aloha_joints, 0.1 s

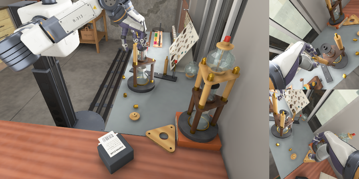R joints 107 63 -81 100 99 -75 5, 549 -270 424, 0 0 -100, 82 57 1, 45, tips 15 17 124, 24 77 126, 7 76 126, -10 40 66, -22 39 59. L joints 100 44 -82 118 71 -81 60, 521 105 352, 0 0 -100, -97 26 0, 28, tips 15 -25 125, 24 -68 125, 6 -68 125, -10 -41 63, -22 -39 58. Torso joints 722. Base. Camera 648 -932 710, -11 78 -61, 99 14 0
[1.741, 0.766, -1.431, 2.053, 1.240, -1.410, 1.052, 0.30, 0.015, -0.025, 0.125, 0.024, -0.068, 0.125, 0.006, -0.068, 0.125, -0.010, -0.041, 0.063, -0.022, -0.039, 0.058, 1.870, 1.100, -1.422, 1.752, 1.732, -1.301, 0.095, 0.46, 0.015, 0.017, 0.124, 0.024, 0.077, 0.126, 0.007, 0.076, 0.126, -0.010, 0.040, 0.066, -0.022, 0.039, 0.059, 0.722, 0.000, 0.000, 0.000]

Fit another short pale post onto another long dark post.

[1.746, 0.763, -1.426, 2.047, 1.247, -1.416, 1.048, 0.30, 0.015, -0.025, 0.125, 0.024, -0.068, 0.125, 0.006, -0.068, 0.125, -0.010, -0.041, 0.066, -0.021, -0.039, 0.059, 1.870, 1.100, -1.422, 1.752, 1.732, -1.301, 0.094, 0.46, 0.015, 0.017, 0.124, 0.024, 0.077, 0.126, 0.007, 0.076, 0.126, -0.010, 0.040, 0.066, -0.021, 0.039, 0.059, 0.722, 0.000, 0.000, 0.000]
